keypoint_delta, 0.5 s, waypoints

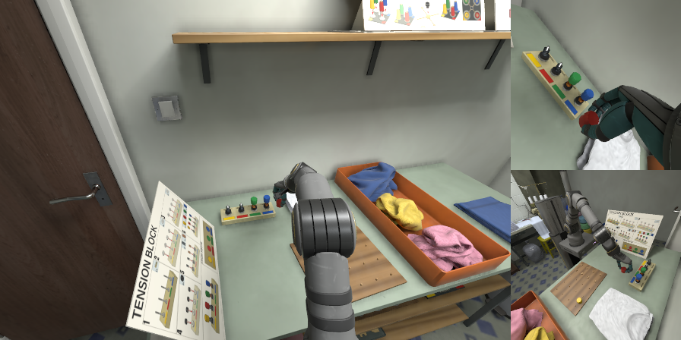R 95 555 612, 0 100 -1, -35 1 94, 22, tips 13 21 104, 20 56 105, 5 56 105. Base. Camera 1482, 0 56 83, 100 0 0

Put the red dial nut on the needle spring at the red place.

R350504541502500520499500484t500512497i500495499m500494498 B500500500
